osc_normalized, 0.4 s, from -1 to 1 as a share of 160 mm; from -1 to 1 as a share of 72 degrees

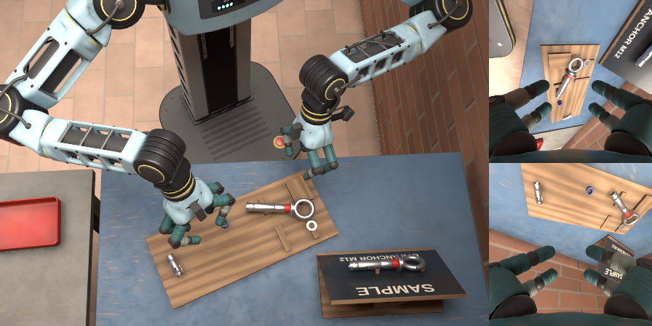R 470 -261 212, 41 10 -91, -22 98 1, 36, tips 19 -26 110, 19 26 111, -19 26 110, -19 -26 111. L 424 -16 144, 34 -25 -91, 94 4 34, 54, tips 19 35 117, 19 -35 118, -19 -35 118, -19 35 117. Base. Camera 708 -297 1228, -30 15 -94, 44 90 0

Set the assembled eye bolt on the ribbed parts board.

done
